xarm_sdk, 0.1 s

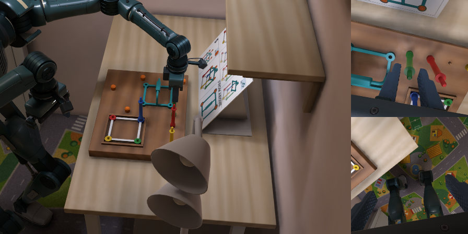R 412 -60 316, 0 0 -100, 0 -100 0, 110. L 558 389 138, 0 1 -100, 42 -91 0, 28. Base. Camera 1065 -677 1262, -29 63 -72, 88 47 5
right.set_servo_cartesian([412.2, -59.6, 315.7, -180.0, 0.0, 0.0])
right.set_gripper_position(850)
left.set_servo_cartesian([557.7, 389.2, 137.9, -179.7, -0.3, 24.8])
left.set_gripper_position(218)
base.move(0.0, 0.0, 0.0)

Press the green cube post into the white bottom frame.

right.set_servo_cartesian([412.2, -59.5, 315.6, -180.0, 0.0, 0.0])
left.set_servo_cartesian([557.5, 389.3, 137.5, -179.7, -0.3, 24.8])
base.move(-0.1, 0.2, 0.0)
